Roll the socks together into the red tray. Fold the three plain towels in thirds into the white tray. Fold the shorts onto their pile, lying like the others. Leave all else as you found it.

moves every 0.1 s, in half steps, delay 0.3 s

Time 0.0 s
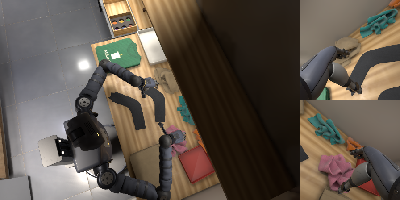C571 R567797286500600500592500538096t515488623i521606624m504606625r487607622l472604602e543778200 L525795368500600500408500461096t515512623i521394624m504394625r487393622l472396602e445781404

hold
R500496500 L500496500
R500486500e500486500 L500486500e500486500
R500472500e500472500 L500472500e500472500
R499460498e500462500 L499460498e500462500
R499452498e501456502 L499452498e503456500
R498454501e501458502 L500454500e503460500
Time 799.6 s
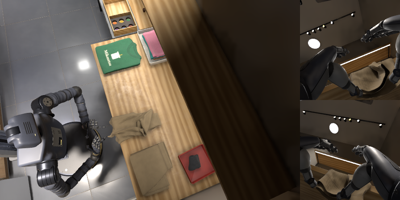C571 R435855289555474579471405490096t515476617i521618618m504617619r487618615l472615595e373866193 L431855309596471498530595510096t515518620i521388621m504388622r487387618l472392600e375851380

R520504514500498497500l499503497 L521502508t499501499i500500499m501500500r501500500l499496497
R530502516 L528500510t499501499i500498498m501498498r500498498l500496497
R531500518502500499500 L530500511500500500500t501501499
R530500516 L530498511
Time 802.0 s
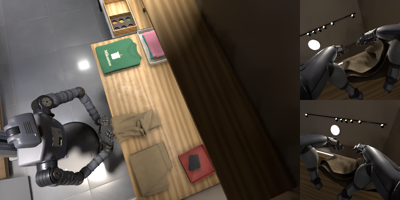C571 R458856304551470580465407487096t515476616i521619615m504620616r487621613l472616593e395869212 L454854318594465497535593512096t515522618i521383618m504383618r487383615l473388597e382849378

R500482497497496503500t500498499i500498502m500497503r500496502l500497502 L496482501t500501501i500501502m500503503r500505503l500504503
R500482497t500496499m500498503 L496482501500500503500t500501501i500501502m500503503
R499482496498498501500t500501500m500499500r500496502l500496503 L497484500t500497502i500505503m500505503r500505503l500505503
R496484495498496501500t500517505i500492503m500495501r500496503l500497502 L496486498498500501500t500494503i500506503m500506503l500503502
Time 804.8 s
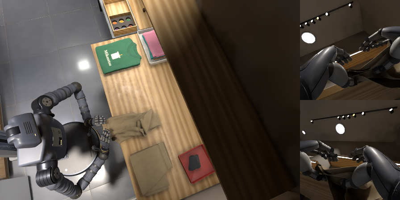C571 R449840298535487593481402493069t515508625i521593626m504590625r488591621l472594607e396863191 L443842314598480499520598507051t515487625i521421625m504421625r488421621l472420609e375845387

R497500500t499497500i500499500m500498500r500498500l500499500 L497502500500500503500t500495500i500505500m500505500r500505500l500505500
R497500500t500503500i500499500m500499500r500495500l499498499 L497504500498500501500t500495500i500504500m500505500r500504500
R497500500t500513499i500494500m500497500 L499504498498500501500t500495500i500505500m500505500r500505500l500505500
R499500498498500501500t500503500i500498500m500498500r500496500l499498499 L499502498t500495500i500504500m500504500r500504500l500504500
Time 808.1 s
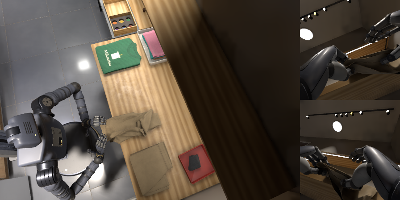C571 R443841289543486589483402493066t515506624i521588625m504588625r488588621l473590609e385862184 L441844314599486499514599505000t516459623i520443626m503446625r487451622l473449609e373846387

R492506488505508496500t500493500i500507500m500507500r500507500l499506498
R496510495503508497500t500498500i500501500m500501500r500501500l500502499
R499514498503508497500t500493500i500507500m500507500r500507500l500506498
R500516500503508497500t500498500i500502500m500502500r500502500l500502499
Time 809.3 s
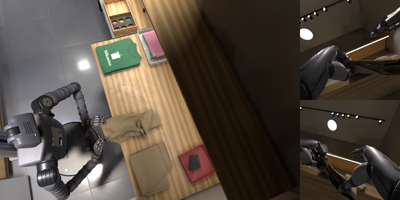C571 R441848284558477578475404490096t515490624i521602625m504604626r488604622l472602603e374864188 L441844314599486499514599505000t516459623i520443626m503446625r487451622l473449609e373846387

R500516500503508497500t500493496i500506496m500507496r500507496l500507496
R500514500504508499500t500497499i500502499m500503499r500502499l500501499
R498514501503510497500t500493497i500507496m500508495r500508495l500505496
R497514500503510497500t500497498i500503498m500503498r500503498l500503498
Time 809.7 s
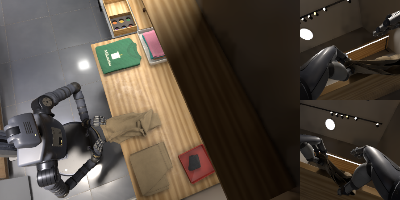C571 R441851284563473573472405489096t515485621i521608623m504608625r487609621l472608600e372866192 L441844314599486499514599505000t516459623i520443626m503446625r487451622l473449609e373846387

R499516498503508497500t500494496i500507495m500507495r500507495l499508493
R500514500505508496500t499496497
R510510505503506497500t498497498
R522506510502504499500t500499499
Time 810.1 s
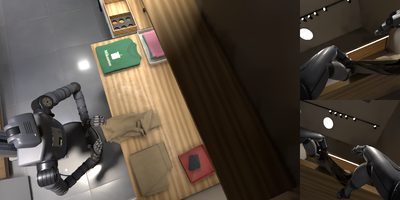C571 R440854284567470568470405489096t515479618i521614619m504615620r487615616l472611598e369867196 L441844314599486499514599505000t516459623i520443626m503446625r487451622l473449609e373846387

R530502513502502499500
R533500514t501499499
R532500512502502499500
R530500513
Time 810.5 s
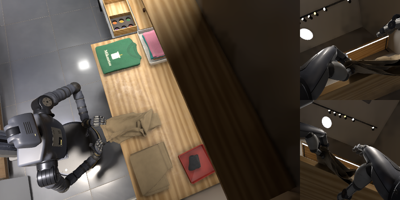C571 R444856285569468565467406488096t514475616i521619616m504620617r487620613l472613596e370869200 L441844314599486499514599505000t516459623i520443626m503446625r487451622l473449609e373846387

R530502513500502497500
R532502512l499503497
R533502514502500499500
R532502515502500499500t500499500i500501500r500501500
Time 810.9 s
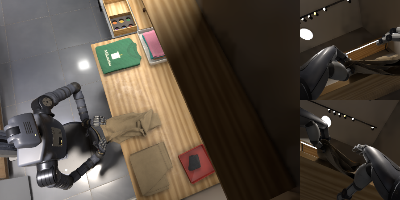C571 R450856288569466564466407487096t515475615i521619616m504620617r487620613l472613596e376870205 L441844314599486499514599505000t516459623i520443626m503446625r487451622l473449609e373846387

R530502513l499504497
R530500513502502499500
R532500512
R530502513500502497500t500502501i500497501m500498501r500497501l500499501
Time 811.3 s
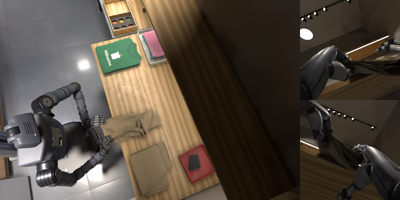C571 R457856291569465563465407487096t515474615i522619616m504620617r487620613l472614595e382871210 L441844314599486499514599505000t516459623i520443626m503446625r487451622l473449609e373846387

R521496508500502500500t500503501i499496502m500499500r500492505l501494505
R507486502t500501500i500498501m500499500r500496503l500497503
R499480498498500504500t500503502i500497502m500497502l500498502
R497478497498500504500t500508504i500497501m500498501r500498501l500498502
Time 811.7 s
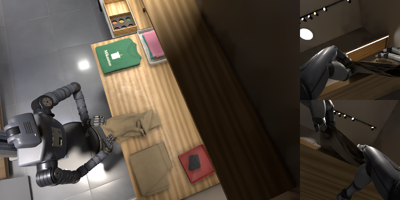C571 R463856293569463562463408486096t515474615i522619616m504619617r487620613l471617593e387871215 L441844314599486499514599505000t516459623i520443626m503446625r487451622l473449609e373846387

R497480497498500504500t500499499i500500501m501500500r500498501l500499501
R496480498t500502501i500497502m500496503r500496502l500496503
R496480498500500503500t500501501m500497503r500497502
R497480497498500504500i500495503m500496503
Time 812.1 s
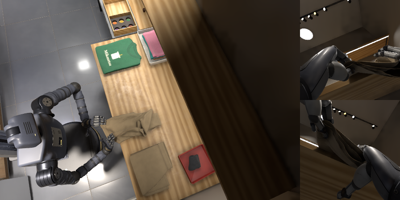C571 R464852294570465562466407487096t515480618i521614618m504616619r487615617l472612597e387871214 L441844314599486499514599505000t516459623i520443626m503446625r487451622l473449609e373846387

R497486497m500496502
R499494498t500502502m500497502
Rt500503502i500498501m500499500r500499501l500499501
Rt500517504i500490503m500495501r500494502l500495504
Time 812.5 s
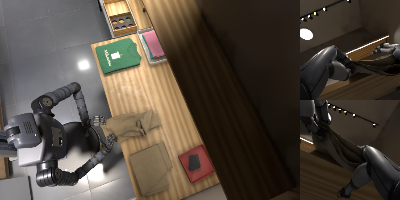C571 R463848293571468563468406488096t515481619i521612621m504613622r487612619l472609599e384871211 L441844314599486499514599505000t516459623i520443626m503446625r487451622l473449609e373846387

Rt501531505i499482505m500491502r500493502l500494504
Rt500521504i500488504m500493502
Rt500509502i500494503m500495502r500495501l500496502
Rt500500502i500498501m500497502r500494500l500496502
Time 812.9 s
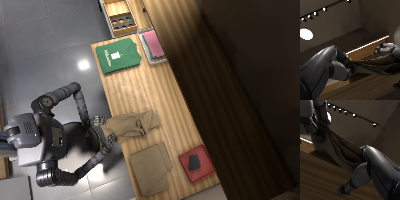C571 R463848293571468562468406488096t515492623i521604624m504608623r488608621l472605602e384871211 L441844314599486499514599505000t516459623i520443626m503446625r487451622l473449609e373846387

R496496498t500495501i500501500m500499501r500497500l500498501
R495490497500500503500t500491499i500504499
R492488497498500504500t500485497i500509498m500503500r500505500l500503498
R490488495t500489498i500506499m500501500r500502500l500502499
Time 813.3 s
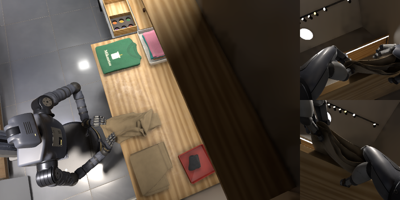C571 R463848293571468562468406488077t515506627i521594627m504601626r488600622l472600605e384871211 L441844314599486499514599505000t516459623i520443626m503446625r487451622l473449609e373846387

R490490495500500503500m500500499l500501500
R490490495498500504500t500501500i500498500r500498500l500503499
R490488495t500504501r500496500l500498501
R492488497500500503500t500521503i500493502m500495501r500496500l500496502
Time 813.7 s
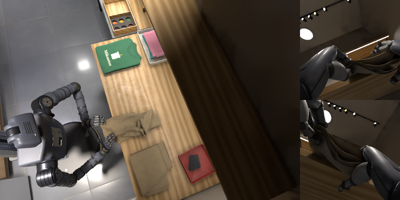C571 R462845292572470563470405489096t515492624i521602625m504603626r488603622l472602603e382871209 L441844314599486499514599505000t516459623i520443626m503446625r487451622l473449609e373846387

R492490497498500504500t500501500i500505499m500498501r500499500l500501500
R490492495498500504500t500499499i500501498m500495500r500495500l500497502
R490494495498500504500t500494498i500500498m500496499l500498501
R490494495498500504500t500500499i500496499r500495500l500496502
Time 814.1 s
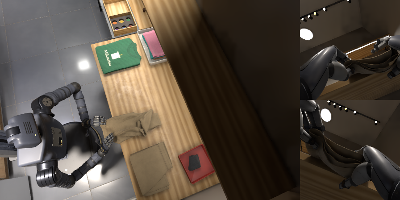C571 R460843291573473563473404490079t515503626i521595627m504600626r488599622l472600605e379871207 L441844314599486499514599505000t516459623i520443626m503446625r487451622l473449609e373846387

R490494495498500504500t500502500i500496500m500495500r500496500l500495502
R490492495501500504500t500504500i500495500m500494500r500495500l500495502
R490494495500500506500i500495500r500496500l500495502
R489494496498500504500t500503500i500496500m500495500r500495500l500497501
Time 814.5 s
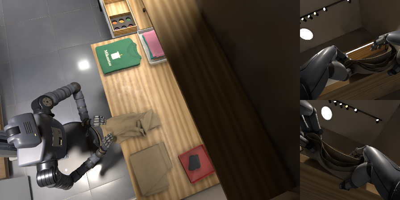C571 R458842290573476563475403492082t515498625i521595625m504596625r488594622l472597606e376870205 L441844314599486499514599505000t516459623i520443626m503446625r487451622l473449609e373846387

R488496495498500504500t500503500i500495500m500495500r500496500l500498500
R490498495498500504500t500506500i500495500m500495500r500495500l500496500
R490496495498500504500t500503500i500495500m500495500r500496500
R490496495498500504500t500505500i500495500m500495500r500495500l499496500
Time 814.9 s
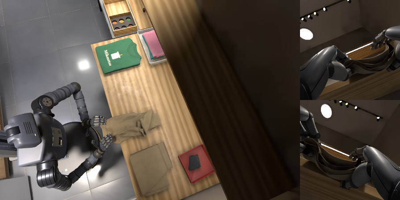C571 R456841289574479564479403492071t515503625i521589625m504588625r488588622l473589609e373870203 L441844314599486499514599505000t516459623i520443626m503446625r487451622l473449609e373846387

R490498495498500504500i500495500m500496500
R490498495498500504500t500505500i500495500m500495500r500495500l500495500
R490498495498500504500i500498500m500499500r500495500l500495500
R490498495t501517498i500491499m500495499r500494500l500494500
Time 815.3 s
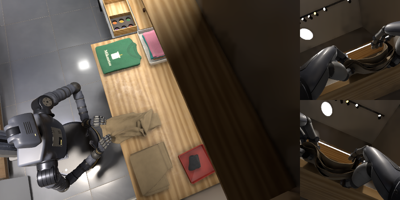C571 R453840288575482564482402494059t515508625i521582625m504582625r488582622l472584609e370869201 L441844314599486499514599505000t516459623i520443626m503446625r487451622l473449609e373846387

R495498497500500503500t500504500i500498500m500498500r500499500l500499500
Rt500502500i500498500m500499500r500499500l500499500
Ri501503500r500502500l500502500
hold
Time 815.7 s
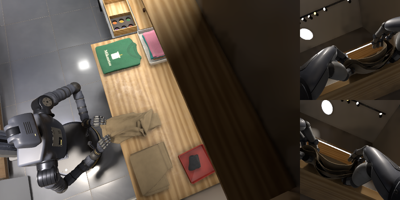C571 R452840287575485564485401495043t516518624i521575625m504578625r488576622l472578609e367868199 L441844314599486499514599505000t516459623i520443626m503446625r487451622l473449609e373846387

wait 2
R498500501499500498500t500501500
R497500503489502491500m500499501
R495502507480504483500m500501500r500498500l500498500
R495502510476504481500i500499500m500499500r500499500l500499500
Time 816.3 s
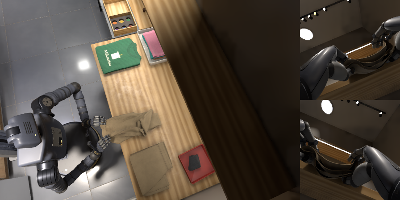C571 R452840287575485564485401495046t515516625i521577625m504578625r488578622l473580609e367868199 L441844314599486499514599505000t516459623i520443626m503446625r487451622l473449609e373846387

R495502510476504481500i500501501r500498500l500499500
R494502508474504480500t500506499i499498500m500498500r500495500l500496500
R494502508474504480500t500501500i499500500m500501500r500499500l500499500
R495502510474504480500t500507499i500496499m500499500r500496500l500496500
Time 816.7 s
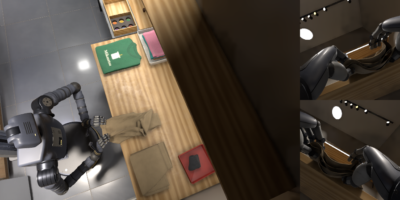C571 R451840289575486564474404509045t515516625i521577625m504577625r488577622l473578609e369868197 L441844314599486499514599505000t516459623i520443626m503446625r487451622l473449609e373846387

R494502511476504481500t500499500i501500500m499500500r500501500l499500500
R494502511476504481500i500499500m500498500r500502500l500502500
R494502508476504481500t500499500i500498500m500497500r500501500l500501500
R497502503485502489500t501508499i500497500m500498500r500497500l500497500
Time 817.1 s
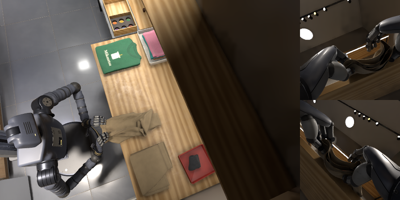C571 R450841291575486564460413528040t515521624i521575625m504577625r488573622l473575609e373866192 L441844314599486499514599505000t516459623i520443626m503446625r487451622l473449609e373846387

R500504500t500503500m500497500r500497500l500497500
R502504499501500502500t501507499i500497500r500495500l500495500
R503502497t501517496i499490498m500494499r500496500l500496500
R502502496501500502500t500501500i500499500m500499500
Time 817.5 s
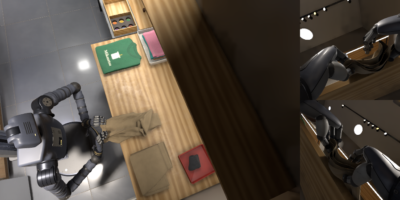C571 R449842292576487564452422540036t515522624i521573625m504574625r488573622l472575609e376865189 L441844314599486499514599505000t516459623i520443626m503446625r487451622l473449609e373846387

R502502496501500502500t501509498i500495499m500496499r500497500l500497500
R500504497501500502500t499495502i500501501m500498501r500499500l500499500
R502504499501500502500t501507499i500496500m500498500r500498500l500498500
R502502499t502522492i500488497m500494498r500497500l500497500
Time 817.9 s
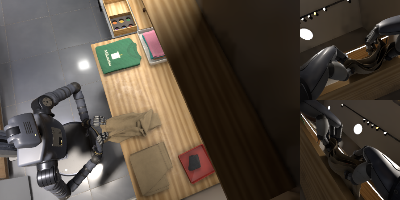C571 R449842291576487564453421539024t515530623i521568624m504570625r488568622l472570609e376865189 L441844314599486499514599505000t516459623i520443626m503446625r487451622l473449609e373846387

R502502496503500500500t505537482i499479493m500489496r500496500l500496500
Rm500489496r500496500l500496500
R500502497501500502500t503523487i499484494m501492498r500496500l500496500
R502502499501500502500t504523487m501493498r500497500l500496500
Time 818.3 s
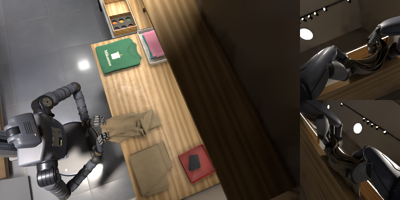C571 R449843291576487564454420538004t516543620i521559623m504565624r488565622l472567609e376865189 L441844314599486499514599505000t516459623i520443626m503446625r487451622l473449609e373846387

R502504496503498503500t504524487i500482493m501493498r500497500l500497500
R500502494509498508500i500481493m500492497r500497500l500497500
R501498492513498512500t503520490i500483494m500493498
R499498490515498514500t502517492i499484495r500497500l500498500
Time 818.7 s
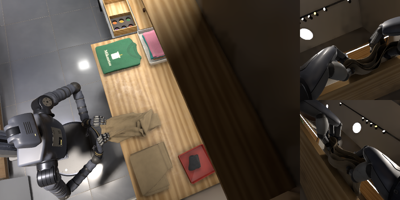C571 R450843290576487564454419537000t516546619i520561624m504560623r488561622l472563609e375865189 L441844314599486499514599505000t516459623i520443626m503446625r487451622l473449609e373846387

R499498490516498515500t502512495i499487496m500495499l500498500
R499498490517498514500t501507497i500489497m500496499r500498500l500498500
R499496490517498514500t500503500i500492498m500497500r500498500l500498500
R499498493516498515500t500500501i500494499m500498500
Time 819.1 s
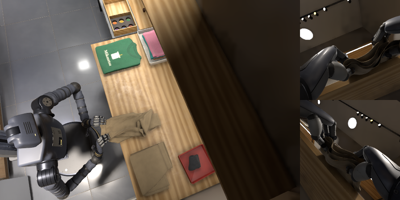C571 R450844289576488564462412528000t516545620i520561625m504560624r488557622l472560609e373865190 L441844314599486499514599505000t516459623i520443626m503446625r487451622l473449609e373846387

R498498491516498515500t500499501i500496499 Li500526488
R499498490517498514500t500499501r500499500l500499500
R499498490516496512500t500498501i500498500m500499500r500499500
R499498490516496512500t499498501i500499500l500499500
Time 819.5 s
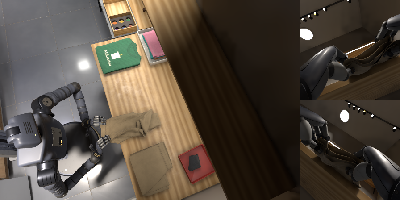C571 R450843287576488564472405516002t516542622i521559625m504559625r488556622l473557609e370866192 L441844314599486499514599505000t516459623i520443626m503446625r487451622l473449609e373846387

R499498490515498514500r500499500l500499500
R499498496509500508500r500498500l500499500
Rl500499500
R500500500501500502500t499500500
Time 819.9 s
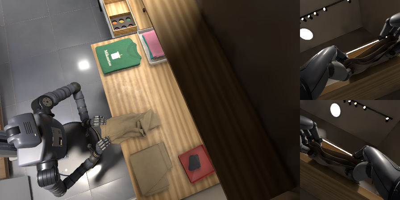C571 R450843285575488564481402504005t516538624i521558625m504559625r488555622l473556609e367866194 L441844314599486499514599505000t517459623i520443626m503446625r487451622l473449609e373846387

hold
hold
hold
hold
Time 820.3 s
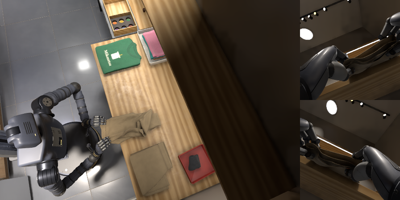C571 R450843284576488564484401501005t515538624i521558625m504558625r488553622l473555609e365867195 L441844314599486499514599505000t517459623i520443626m503446625r487451622l473449609e373846387

Rt501505498i500497499m500498499
Rt502519493i499490497m500495498
Rt504531484i499483493m501491496
Rt505537478i499480490m501490495
Ri498479490m501489495l500499500
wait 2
Rt506535479r500499500l500499500
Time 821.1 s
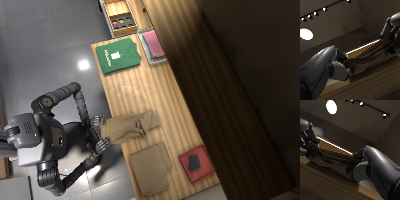C571 R450843284576488564484401501001t515541623i520556625m504558624r488553622l473555609e365867195 L441844314599486499514599505000t517459623i520443626m503446625r487451622l473449609e373846387

Lt504463478
Rm500488495
Rt506535479
hold
Rr500499499
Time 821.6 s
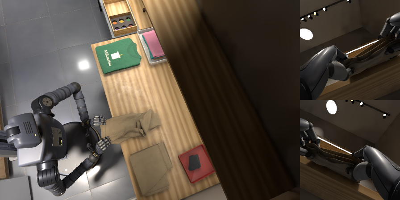C571 R450843284576488564484401501000t515543622i524555625m504558625r488553622l473554609e365867195 L441844313599486499514599505000t517458623i520442626m503447625r487451622l473449609e373846387

Ri495479490l500499500 L500498500
R502492499498500504500m502487495 L503492500498500504500
R506480500497500508500 L505482503497500508500
R510468502493500514500 L510470505493500514500
R517458504493500519500t507535479r500499500 L514460507493500519500
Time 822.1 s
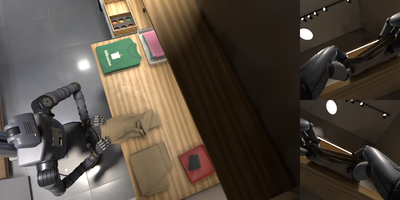C571 R450843284576489564485401501000t514544622i523556625m503558625r488552621l473553609e365867195 L441844313599487499513599505000t517458623i520442626m503447625r487451622l473449609e373846387

R521452506493500522500 L518454508493500522500e504476520
R522450507491500524500 L521450508491500524500
R525450507490500525500i497478489 L524450509493500525500
R528450508491500526500 L524452509491498526500m502511495
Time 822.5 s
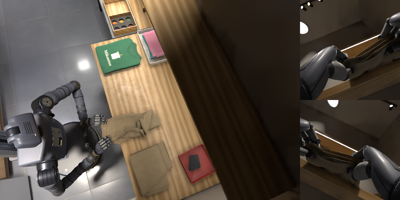C571 R453836286576500565496400505000t514544622i523556625m503557625r488551621l473553609e364866195 L444837314600498499502600500000t517458623i520442626m503447625r487451622l473449609e372844389

R531452508493498525500 L525452510491498526500
R533452508493498525500 L528454510493496525500
R536454508493496525500 L531454508493496525500m500511494e531478502
R538456510493496525500 L531456508493496525500e537476500
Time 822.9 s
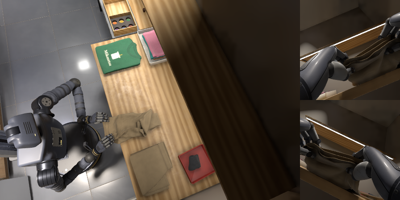C571 R457827287575516564512401511000t513544622i522557625m503557625r488551621l473553609e365869201 L448829316599514499486599495000t517458623i520442626m504447625r487451622l473449609e374840393

R539458508493496525500 L533456508493496525500e538474498
R540458510493496525500e591500553 L535458509494496527500e541474496
R543460510493496525500e607490534 L535460509494496527500t504463478e543470494
R545464509491496526500i498477489e614480518 L536462508493496525500
